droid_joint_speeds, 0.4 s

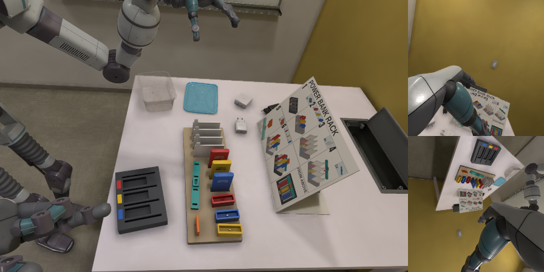R joints 41 93 -13 113 -45 27 10, 701 -431 567, 96 20 21, -2 77 -64, 83, tips 21 -14 152, 22 125 154, 8 55 93. L joints 53 24 4 124 24 -84 67, 752 288 493, 64 -55 -53, -73 -64 -22, 119, tips 21 14 152, 30 -130 154, 6 -130 154. Torso joints 515. Base. Camera 845 -520 876, -7 67 -74, 97 20 10

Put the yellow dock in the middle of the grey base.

[0.39, -0.46, -0.39, -0.15, 0.62, -0.57, 0.08, 0.30, 0.000, 0.000, 0.000, 0.000, 0.000, 0.000, 0.000, 0.000, 0.000, 0.00, 0.00, 0.00, 0.00, 0.00, 0.00, 0.00, 0.00, 0.000, 0.000, 0.000, 0.000, 0.000, 0.000, 0.000, 0.000, 0.000, 0.000, 0.000, 0.000, 0.000]
